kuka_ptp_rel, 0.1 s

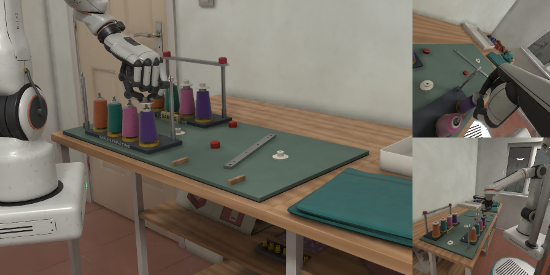R joints -66 -2 122 -67 89 89, 352 295 145, 2 -6 -100, 83 -56 5, 3, tips 24 47 154, 26 79 156, 9 65 89, -15 61 79, -31 59 72. Torso joints 424. Base. Camera 281 -1173 466, 15 95 -28, 99 -17 -3

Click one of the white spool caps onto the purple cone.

PTP_REL {A1 -0.05, A2 0.25, A3 0.10, A4 0.07, A5 -0.30, A6 0.39}
GRIP(0.0)
